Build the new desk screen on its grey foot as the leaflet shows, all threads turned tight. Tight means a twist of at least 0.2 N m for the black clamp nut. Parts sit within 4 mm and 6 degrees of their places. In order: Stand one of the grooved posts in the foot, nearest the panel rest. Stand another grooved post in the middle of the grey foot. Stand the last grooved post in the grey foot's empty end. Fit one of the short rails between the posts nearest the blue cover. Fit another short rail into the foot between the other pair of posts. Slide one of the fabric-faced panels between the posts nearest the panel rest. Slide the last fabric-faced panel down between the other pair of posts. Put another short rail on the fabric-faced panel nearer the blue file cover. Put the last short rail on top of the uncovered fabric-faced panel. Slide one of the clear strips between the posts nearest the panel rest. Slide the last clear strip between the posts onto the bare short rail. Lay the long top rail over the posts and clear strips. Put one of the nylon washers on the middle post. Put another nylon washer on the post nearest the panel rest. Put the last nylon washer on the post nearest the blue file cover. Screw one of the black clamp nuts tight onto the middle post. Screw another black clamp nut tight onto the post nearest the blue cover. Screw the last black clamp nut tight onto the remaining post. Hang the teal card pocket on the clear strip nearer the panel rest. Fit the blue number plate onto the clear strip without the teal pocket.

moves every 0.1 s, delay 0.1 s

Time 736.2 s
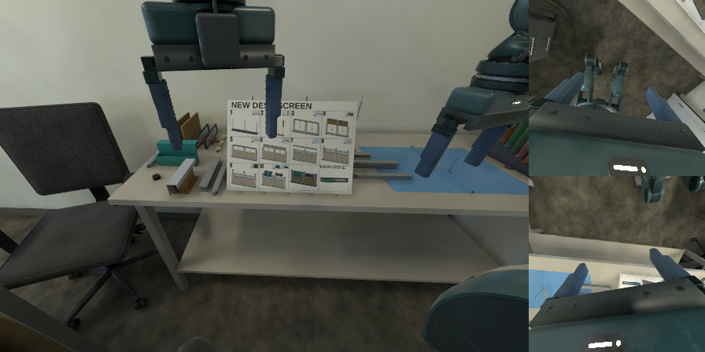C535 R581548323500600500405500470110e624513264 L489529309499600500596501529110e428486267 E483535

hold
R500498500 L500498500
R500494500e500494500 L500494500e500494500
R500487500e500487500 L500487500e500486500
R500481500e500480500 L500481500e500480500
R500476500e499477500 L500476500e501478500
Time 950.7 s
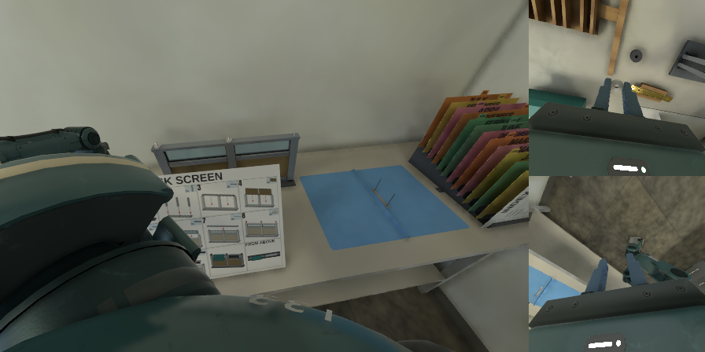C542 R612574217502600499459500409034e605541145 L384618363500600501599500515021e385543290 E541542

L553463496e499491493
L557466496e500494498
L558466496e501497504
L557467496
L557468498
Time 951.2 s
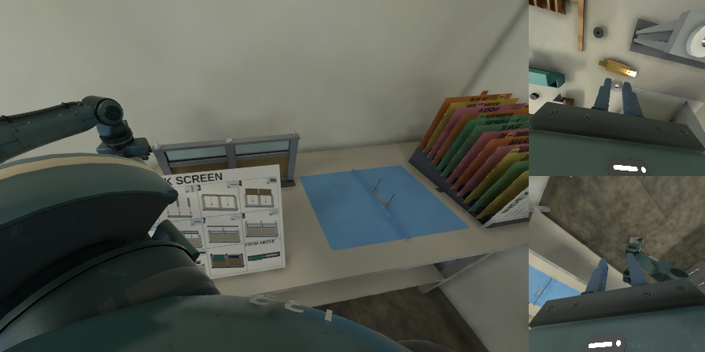C542 R612574217502600499459500409034e605541145 L409602360499600501599501515021e385540288 E541542

L558470499
L559471501
L560473504
L561476507
L560479510
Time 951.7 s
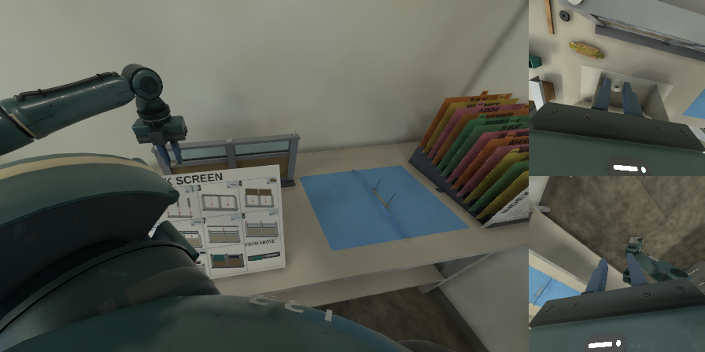C542 R612574217502600499459500409034e605541145 L442585361499600501599500515021e391539307 E541542

L561482513
L561485518
L561488521
L560491524
L559495526
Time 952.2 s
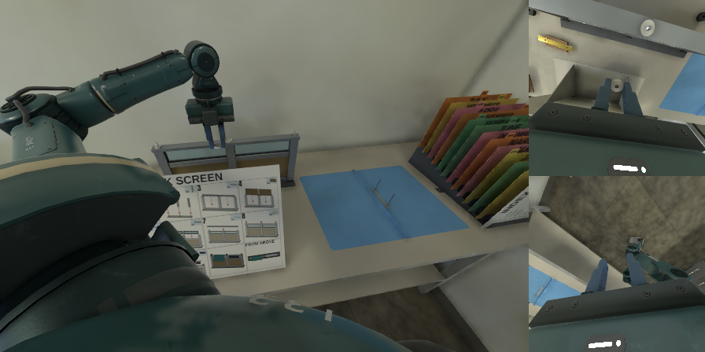C542 R612574217502600499459500409034e605541144 L471578369500600500599500515021e406541327 E541542

Re500501500 L558498529e552499534
L558500532
L556501534
L556503534501500499500
L555504534
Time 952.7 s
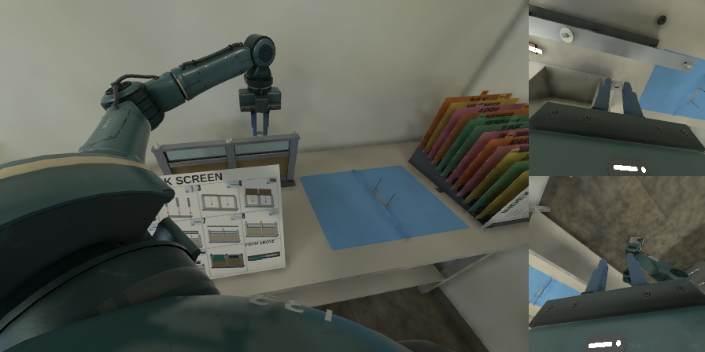C542 R612574217502600499459500409034e605541145 L503578386500600500599500515021e442541347 E541542

L555503534
L549503530e566491504
L540504525e558491498
L526507518e540495496
L513511511
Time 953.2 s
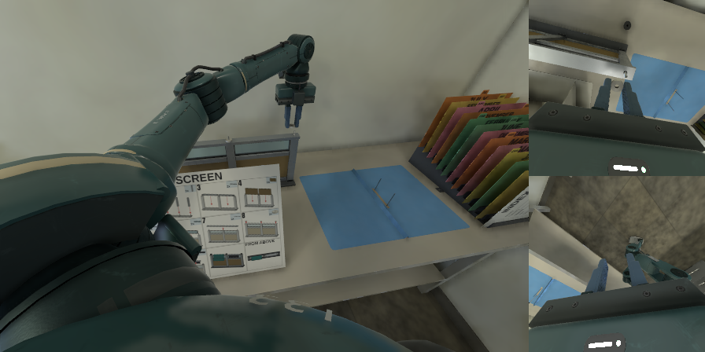C542 R612574217502600499459500409034e605541145 L526579399500600500599500515021e469538349 E541542

L504508506
hold
hold
hold
L499501500
L499503500
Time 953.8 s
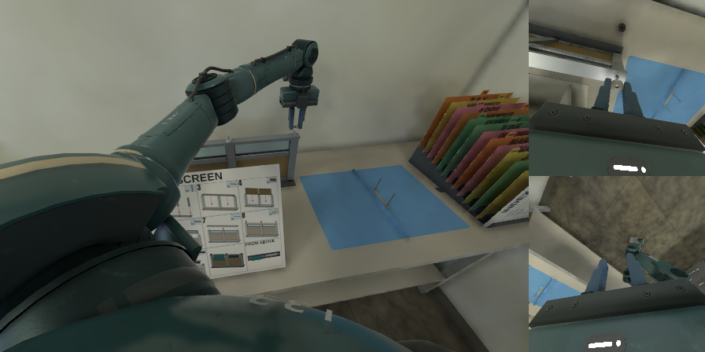C542 R612574217502600499459500409034e605541145 L528581401500600501599500515021e475538348 E541542

L500505500
L500506501500500501500
L500506501
L500505500
L500505500
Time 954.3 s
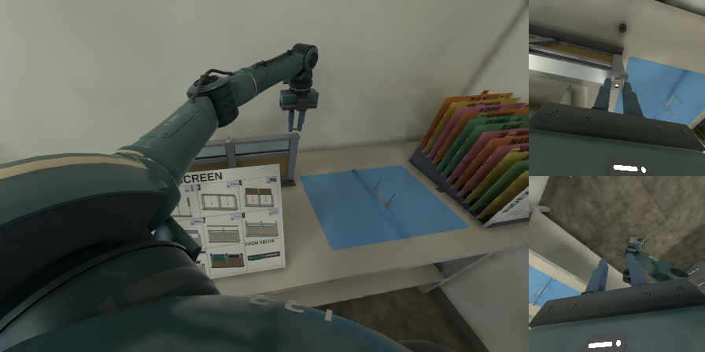C542 R612574217502600499459500409034e605541145 L528584401499600501599500515021e475539348 E541542

L500505500
L500505500
L500505500
L500505500
L500506500
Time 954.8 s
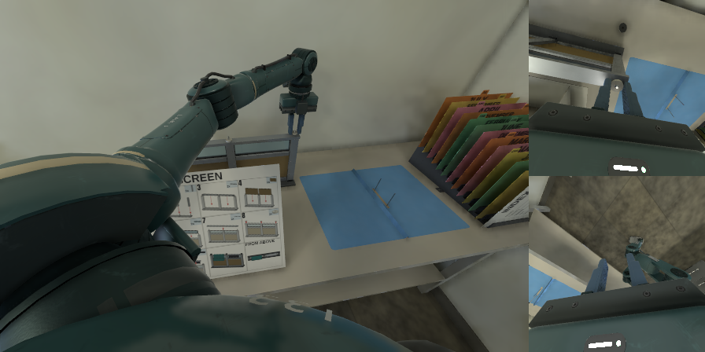C542 R612574217502600499459500409034e605541145 L528587401499600501599500515021e475540348 E541542

hold
L500502500
hold
hold
L500500500500500500515
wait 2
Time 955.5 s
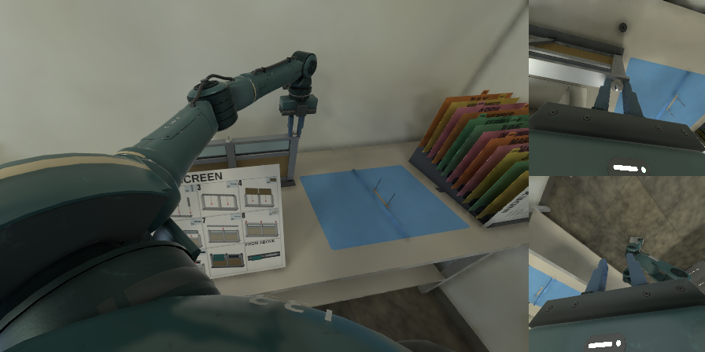C542 R612574217502600499459500409034e605541145 L528588401500600501599500515022e475541348 E541542

hold
hold
hold
L500491500500500500508
L499480500500499500500
L495467498500497500500
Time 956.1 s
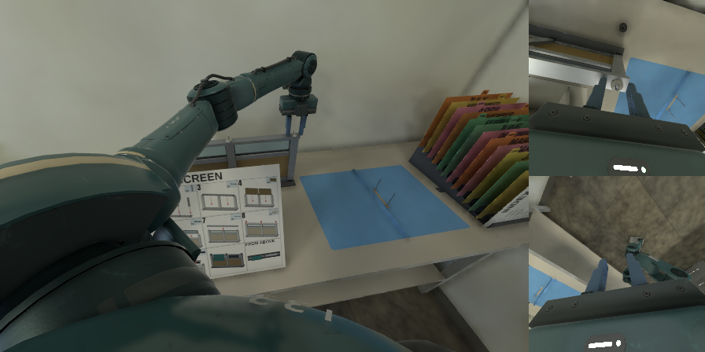C542 R612574217502600499459500409034e605541145 L528587401499600501599500515037e475541348 E541542

L486460495500494500500
L468467489500486500500
L451480483500478500500e439498503
L440493480500474500500e430505499
L438498479499473500500e431507492
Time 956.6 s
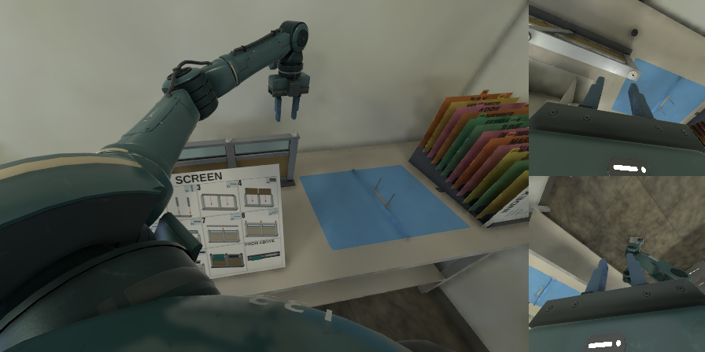C542 R612574217502600499459500409034e605541145 L513571396499600502592500538044e453536349 E541542

L439501478499473500500e436507487
L439501478499472500500e439505482
L438502479499472500500
L438502481499473500500
L437503482499473500500
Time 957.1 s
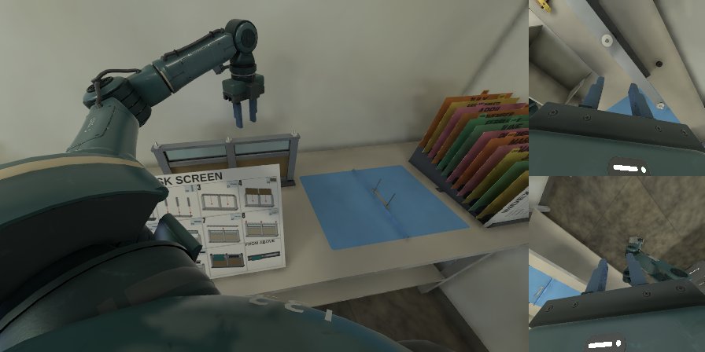C542 R612574217502600499459500409034e605541145 L484571387499600501567499574044e428539342 E541542

L438503484500473500500
L437505486499472500500
L437505488499472500500
L437506490500473500500
L437506491500473500500
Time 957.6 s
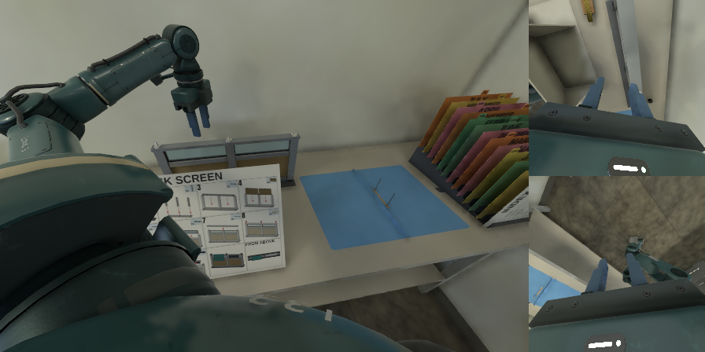C542 R612574217502600499459500409034e605541145 L452573379500600500524500597044e404540325 E541542

L436507492500473501500
L436508494499473501500e479503469
L436510495499473500500
L437512496500473500500
L438517496500474501500
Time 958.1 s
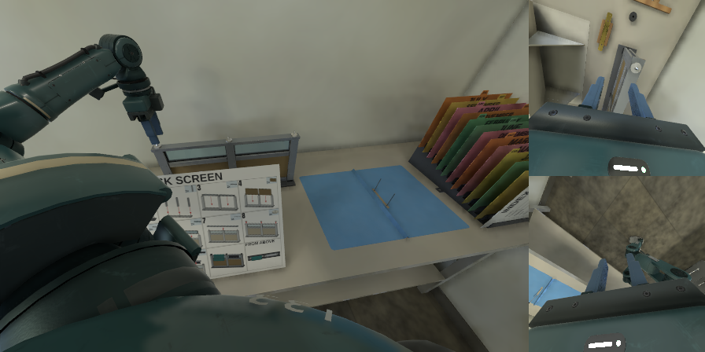C542 R612574217502600500459500409034e605541145 L419577375500600500476500597044e392541308 E541542

L441523497500475501500
L448534498500478500500
L458543499501481500500
Re500500500 L472552500501487501500e499507496
L485559501500493501500e502509503
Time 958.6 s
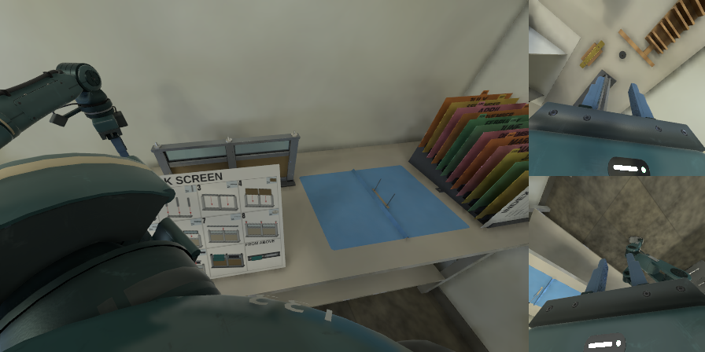C542 R612574217502600499459500409034e605541145 L390592374500600499438501578044e388541299 E541542

L495563502e503508507
L500562503e505507510
L501557502
L501550502
L500538501
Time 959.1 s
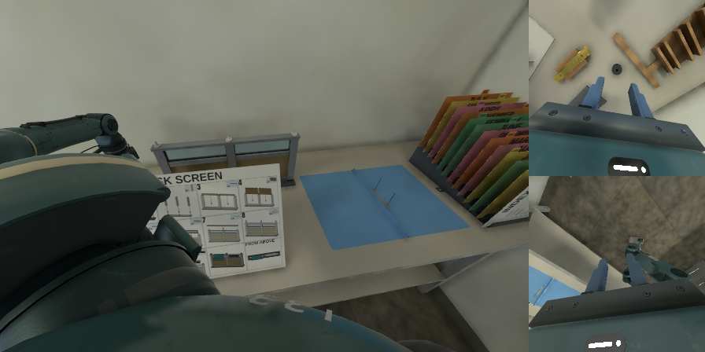C542 R612573217502600499459500409034e605541145 L387622375499600499433500574044e390545303 E541542

L500525500
L500511500
hold
hold
hold
hold
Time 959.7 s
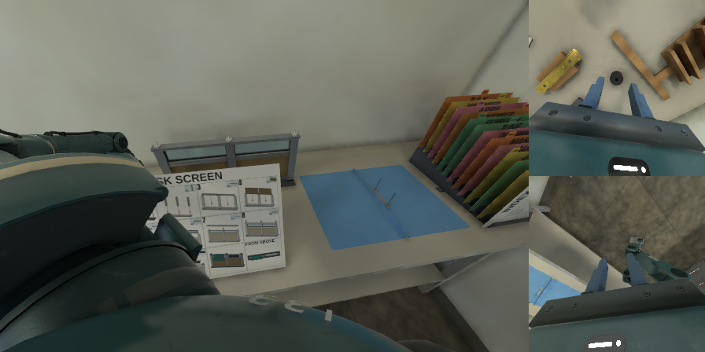C542 R612573217502600499459500409034e605541145 L387634375499600499433500574044e392546308 E541542

L501506499
L501512499
L500515500
L499514500
L500512500
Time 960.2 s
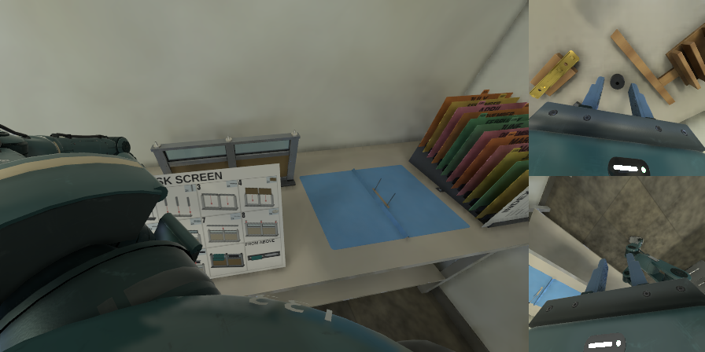C542 R612573217502600499459500409034e605541145 L387639375499600499433500574044e393546310 E541542

L501510500
L500507500
hold
hold
L500499500500500499471
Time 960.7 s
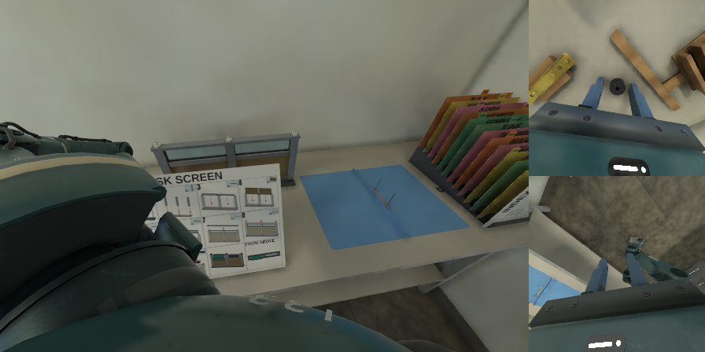C542 R612573217502600499459500409034e605541145 L387643375499600499433500574044e395546312 E541542

hold
L500500500500500500500
hold
hold
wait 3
L500491500
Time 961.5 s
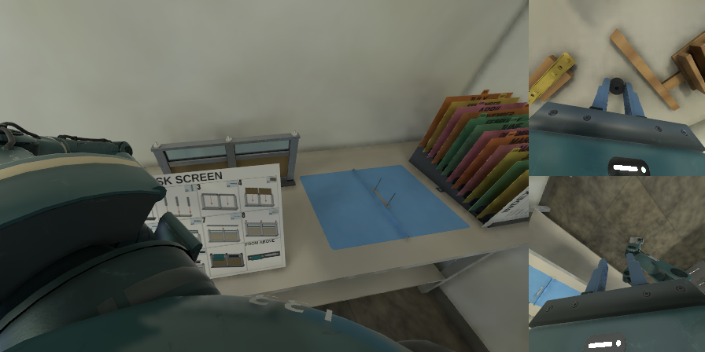C542 R612573217502600499459500409034e605541145 L387642375500600499433500574025e395546312 E541542

L500480500
L500465500
L502452499
L507442497500501500500
L513439495500503500500
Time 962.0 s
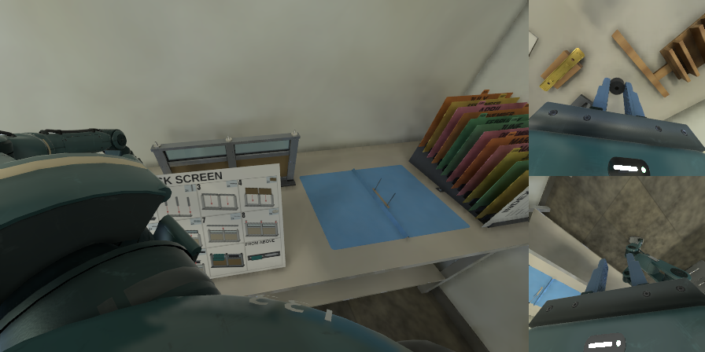C542 R612573217502600499459500409034e605541145 L387629375500600500433500574025e391544306 E541542

L522440493500505500500e492493482
L531444491499507500500e494497485
L540448488499509500500
L546454486499511500500
L549458486499511499500
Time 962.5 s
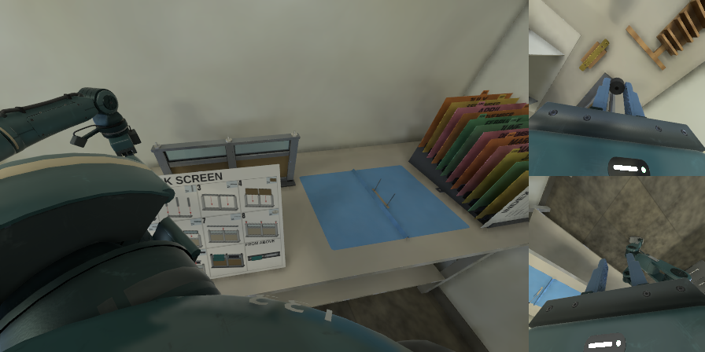C542 R612574217502600499459500409034e605541145 L400600371499600500441499581025e387542296 E541542

L551460487499511499500
L554463490499513499500
L556466495500514500500e510502526
L558472504500515500500e516503537
L559478513499515500500
